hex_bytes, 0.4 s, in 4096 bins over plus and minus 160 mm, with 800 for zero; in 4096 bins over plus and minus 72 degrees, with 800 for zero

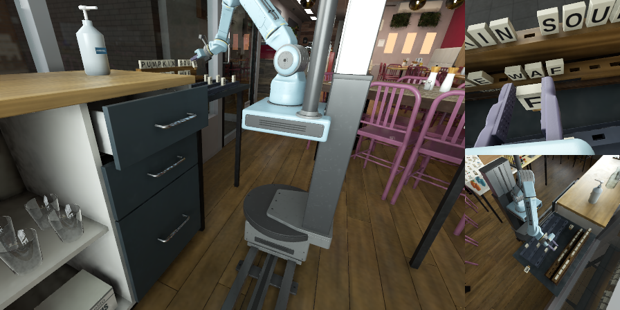R -221 35 1440, -82 45 36, 39 -2 92, 31. Base. Camera 982, 1 42 91, 100 -3 0

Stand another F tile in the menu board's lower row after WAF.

8AEB0FA407DA96380DB56800800800
